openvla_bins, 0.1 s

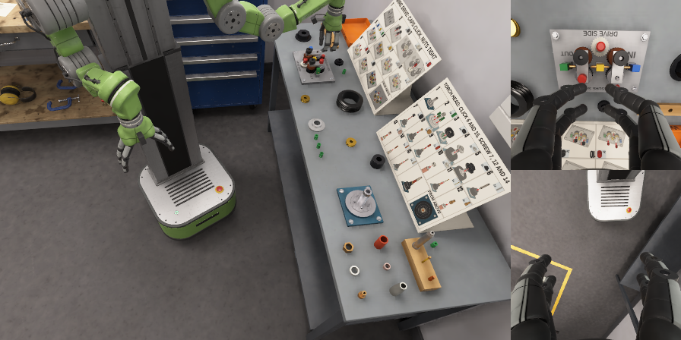R -330 -49 975, -3 55 83, 83 -45 32, 126, tips 18 -74 147, 18 74 147, -18 74 147, -18 -74 147. L 303 -529 1368, -2 55 84, -11 -83 54, 26, tips 18 21 146, 18 -21 147, -18 -21 146, -18 21 146. Base. Camera 1761, 2 -55 -83

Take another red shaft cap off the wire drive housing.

128 128 128 128 128 128 255 128 128 128 128 128 128 128 128 128 128 128 128 129 135 127 128 128 128 53 128 128 128 128 128 128 128 128 128 128 128 128 128 128 128
